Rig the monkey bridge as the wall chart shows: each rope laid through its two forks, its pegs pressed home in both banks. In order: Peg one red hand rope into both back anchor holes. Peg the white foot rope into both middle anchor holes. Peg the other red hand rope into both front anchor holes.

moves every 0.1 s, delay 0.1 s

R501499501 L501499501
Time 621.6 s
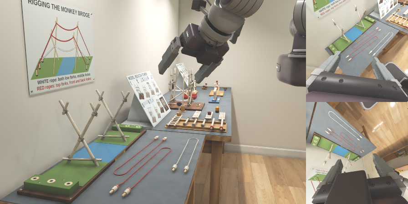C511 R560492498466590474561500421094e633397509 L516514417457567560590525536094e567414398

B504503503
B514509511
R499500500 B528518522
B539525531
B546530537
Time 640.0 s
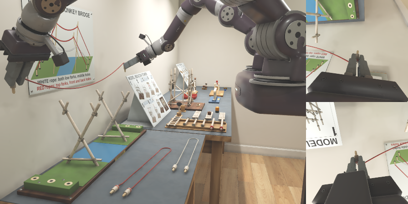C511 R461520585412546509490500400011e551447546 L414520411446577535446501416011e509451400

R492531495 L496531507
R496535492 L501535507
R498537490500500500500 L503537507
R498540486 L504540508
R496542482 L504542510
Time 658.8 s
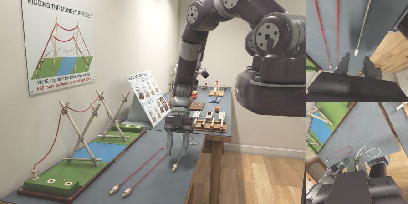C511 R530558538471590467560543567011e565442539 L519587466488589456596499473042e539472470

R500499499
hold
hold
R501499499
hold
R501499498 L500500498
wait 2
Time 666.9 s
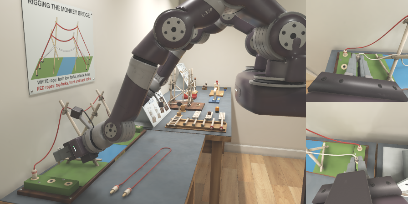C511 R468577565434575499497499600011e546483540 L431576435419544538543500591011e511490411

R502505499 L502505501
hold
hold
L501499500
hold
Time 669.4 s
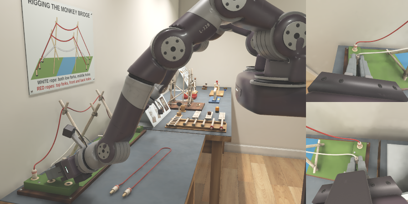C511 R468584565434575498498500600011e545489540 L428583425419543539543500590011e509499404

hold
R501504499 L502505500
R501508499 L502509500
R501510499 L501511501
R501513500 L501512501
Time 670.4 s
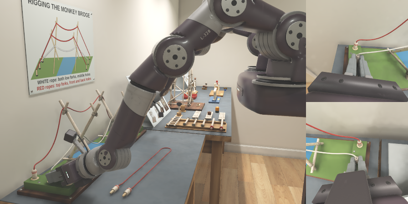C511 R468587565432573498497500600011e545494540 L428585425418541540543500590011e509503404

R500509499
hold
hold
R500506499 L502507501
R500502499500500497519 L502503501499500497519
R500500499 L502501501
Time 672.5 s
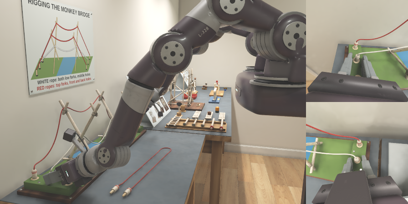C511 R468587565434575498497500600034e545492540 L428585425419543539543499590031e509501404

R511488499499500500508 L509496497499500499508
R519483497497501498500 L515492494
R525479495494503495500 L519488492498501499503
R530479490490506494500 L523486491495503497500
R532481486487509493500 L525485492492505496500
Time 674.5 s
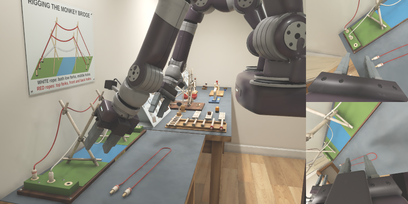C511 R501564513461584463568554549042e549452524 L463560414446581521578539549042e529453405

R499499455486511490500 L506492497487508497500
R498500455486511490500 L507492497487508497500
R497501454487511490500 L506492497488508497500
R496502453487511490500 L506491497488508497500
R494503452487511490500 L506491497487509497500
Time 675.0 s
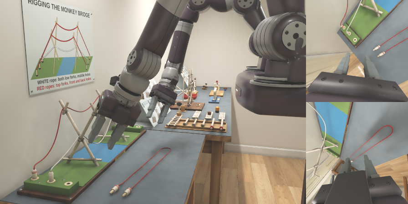C511 R499564489467581451585548522042e542453514 L466556412452587509586544527042e531448408

R492504451487511490500 L506491497487508497500
R491505450487511490500 L506491497487508496500
R489506451487512490500 L506491497487507496500
R488507451487512489500e482516473 L506491497487507496500e499494505
R486508451488512490500 L506490497488507495500
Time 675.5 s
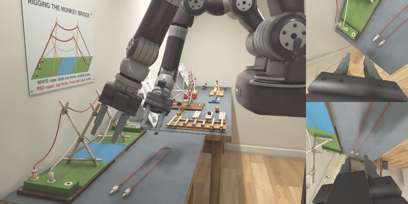C511 R494567464472575440595532494042e535460500 L469552410458591494591542504042e531442412

R486509451488512490500 L506489497488507495500
R486509451488512490500 L507490497487507495500
R487508453488513490500 L506490497487507494500
R488509457488513490500 L507490497488507493500
R488512461490512491500 L507490497488507493500
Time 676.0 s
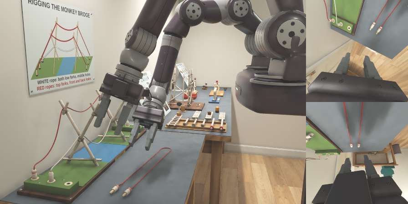C511 R487573439472567432595509469042e530470486 L471547409466592479594531484042e530437416

R489516466493508493500 L507489497488507493500
R491519470496505496500 L506489498489507492500
R492523476 L507489498489507492500
R493524482 L507490497490507491500
R495520488 L506490498491506491500
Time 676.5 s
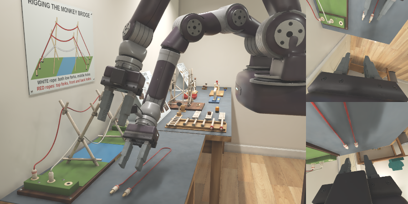C511 R482584424471565429592499462042e529485477 L474542407475590465593514467042e529434419

R497512493 L505492499492505492500
R499506497 L505494499494503493500
R500502499 L504496499497502495500
hold
hold
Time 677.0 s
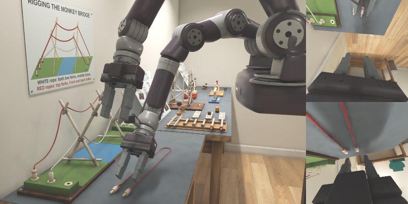C511 R481587422471565430592500461042e529489475 L476539406482589459592501461042e528434421

hold
hold
hold
R501499501 L501499502
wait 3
R502503500500500500488
R503507499
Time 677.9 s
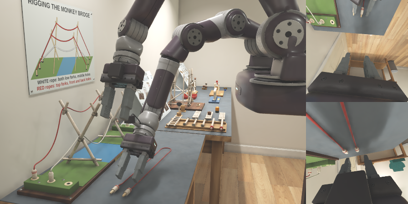C511 R481587422471565430592500461042e529490475 L476539406482589459592501461042e528434421

R503510499499500501500
R503511499
R503512500
R502510500
R501507500
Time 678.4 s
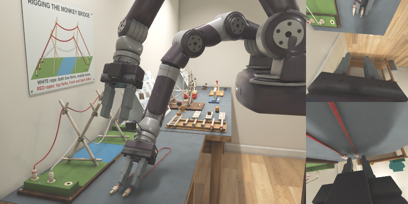C511 R482593421470564429592500462030e529496475 L476539406482589459592501461042e528434421

R501504500
R501502501
R501500501
hold
R501500501500501500470
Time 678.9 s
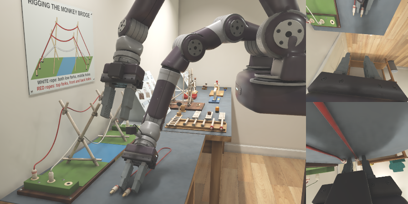C511 R482595421470564429592500461030e529497475 L476539406482589459592501461042e528434421

hold
hold
hold
hold
hold
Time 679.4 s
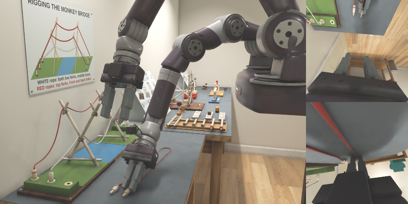C511 R482595421470564429592500461011e529497475 L476539406482589459592501461042e528434421

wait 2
R501493500
R501486501
R502476504501499501500
R505472510501496502500
R508474519504492504500 L502498501
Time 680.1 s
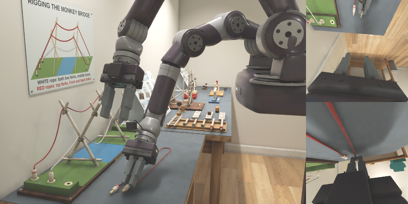C511 R482589422469564430592502461011e529488476 L476539406482589459592501461042e528434421

R511480529507488506500
R513483536509485508500
R514485540510485508500
R515485541510485508500
R515485542509485508500 L501500501
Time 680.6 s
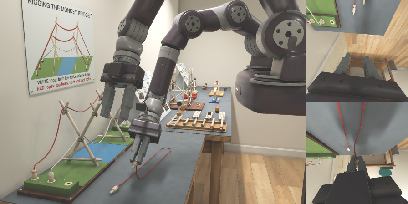C511 R488579439476570433597517483011e529474487 L476539406482589459592501461042e528434421

R515486542509485509500 L501506504
R515486542510485509500 L501514509499500500500
R515486543510485509500 L500526517
R514485543510485509500 L500536523
R514486542509485509500 L500542526
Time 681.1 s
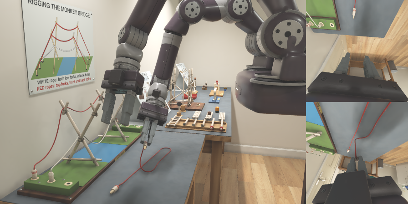C511 R495572461480577439593534512011e533462500 L475547411482589458592500461042e523441426

R514485542510485509500 L499544527
R515486542510485509500 L499545528
R515485542510486509500 L500545527
R514486542510486508500 L499544524
R514486542510486508500 L499542519
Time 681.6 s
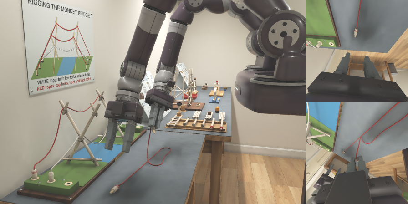C511 R501564482480583448579545541011e540452511 L475571425483589458592499461042e514461437

R513486541510486509500 L499536512
R513487538510487509500 L499530506
R510489529508490507500 L499521503
R507493520506493504500 L499513501
R503496510 L499507500
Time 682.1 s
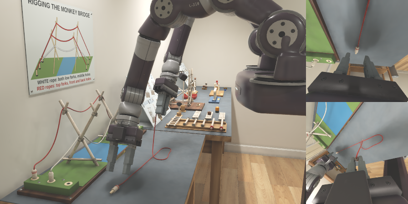C511 R507558501478587456562547563011e548445518 L474587430483589458592500461042e511474441

hold
R501499500
hold
hold
hold
hold
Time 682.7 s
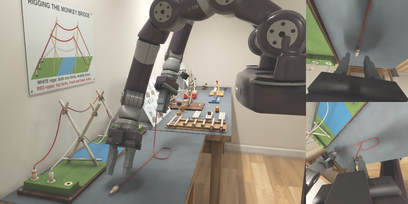C511 R507558503478588457560547565011e548445519 L473588430482589458592500461042e511475441

R501500498 L500500499
hold
L501499499
hold
L501499499
L501500499500500500488
L500504497
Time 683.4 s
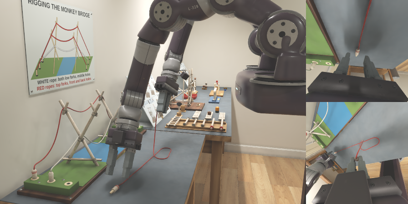C511 R507558502478588457560547565011e548445518 L473588429482589458592500461039e511475441

L499508495
L499511494
L499512494
L500512496
L500510499
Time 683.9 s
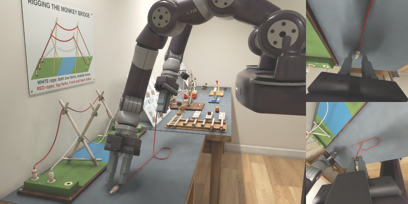C511 R507558502478588457560547565011e548445518 L473593427483589458592500461030e509480439

L501508500500501501500
L501505500
hold
hold
hold
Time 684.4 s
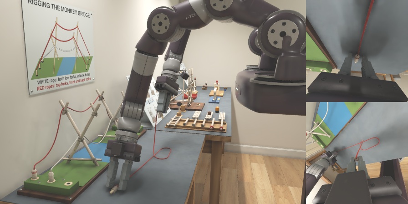C511 R507558502478588457560547565011e548445518 L472596427481589458592501461030e509482440

L501501500500500500470
hold
hold
hold
hold
hold
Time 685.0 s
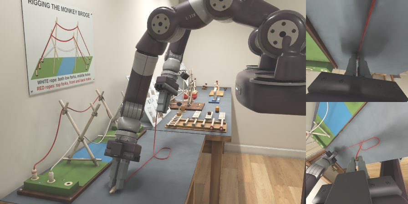C511 R507558502478588457560547565011e548445518 L472596427481589458592501461011e509482440

R502497504500499501500 L502494498
R504495510500498503500 L502486498
R508493518501497504500 L500474497502499502500
R510491525503497504500 L502468494504498503500
R512489529504496504500 L504466489508494505500
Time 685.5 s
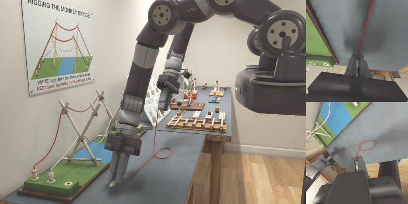C511 R509556509475587458555549568011e552443522 L473588426480590461592504461011e511473438

R511488530505496504500 L504468485511489506500
R511488531506496505500 L505469481513487507500
R511488533506496505500 L505468479513486507500
R512489534506497505500e514491513 L506468479513486507500
R512489534507497505500e514491512 L506469479513486507500e523472471
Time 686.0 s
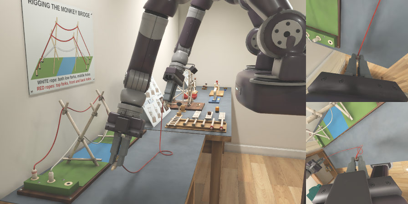C511 R515550526470588464546547575011e560438529 L475571417475594477596522485011e518455424

R512488534507497504500e515492510 L506469479513486507500
R512488533507497504500e516494508 L506469479513487507500
R511487533507497504500e515493508 L505469480513487508500
R510488531508497504500e513494506 L504470480513486508500
R509488530508497504500e513494504 L503470481513486508500
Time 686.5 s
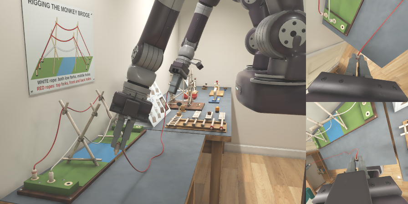C511 R520544543464589472538541583011e568435533 L477555407465593492592536515011e532441411

R509487529507497504500e512494504 L503471482512487508500
R508486527507497504500 L502472484512487509500
R506484526507497504500 L500470485512487509500
R504482524508497504500 L498469486513488510500
R503479522508496504500 L496468487512488510500
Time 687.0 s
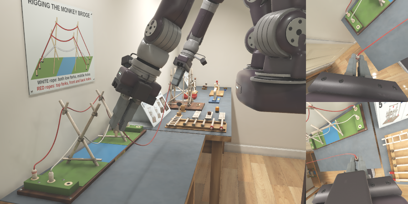C511 R523536558459589481530533589011e575431534 L478540399451587503579543544011e542431403

R500475519508496505500 L493466489512488511500
R498472518507495506500 L491465491512489511500
R494471516507495506500 L488466494513490511500
R489472514507495506500 L484469497514491511500
R483475512508495506500 L479473500515492511500
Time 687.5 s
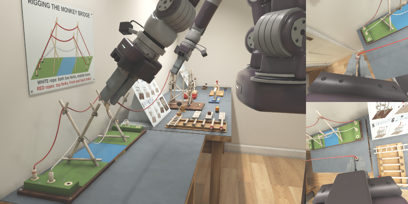C511 R521523567451586489519523595011e579427531 L472522395434574511560543568011e549425401

R479479511508494506500 L475477502516493510500
R473484511507494506500 L471483505518494508500
R468489512507494507500 L467487508518495507500
R464494512508494507500 L463493510519495507500
R462497513508494507500 L461496511519496506500
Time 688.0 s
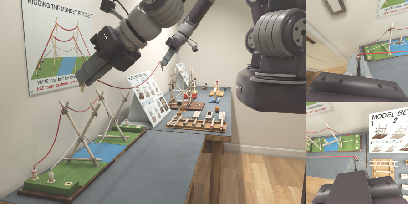C511 R506515573443582494507512599011e575429533 L456514398423559524546526585011e542427398

R463502511508494506500 L463501512520497506500
R465507510507495506500 L466506512519497505500
R472513506506496505500 L473513511516498503500
R479519503504497503500 L481518510512500501500
R487525500 L490524508507501500500
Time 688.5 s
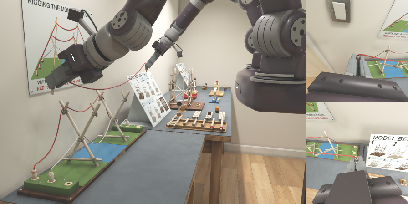C511 R489520577437578497497501600011e566437537 L440519404419546537542502591011e527438394

R493530498501500501500 L496530507
R497535494 L501535508
R499537492 L503537510
R499540491 L505540513
R498542489 L506542517
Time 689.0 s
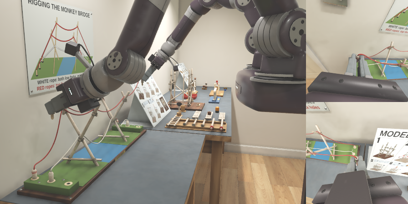C511 R486538574436577498497500600011e561448540 L439537409419545538543500590011e518451394

R497545487e487529504 L507545522
R497547485 L507547525
R496549484 L508549528
R496549483 L509549530
R496548483 L509548529
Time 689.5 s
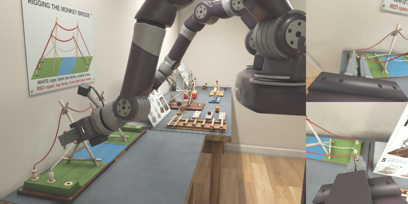C511 R483563567437577498497500600011e554465540 L441562422419545538543500590011e511471402

R497544484 L509543526
R498534488 L508534520
R500523492 L506522514
R501512495 L504511508
R501505497 L502505503
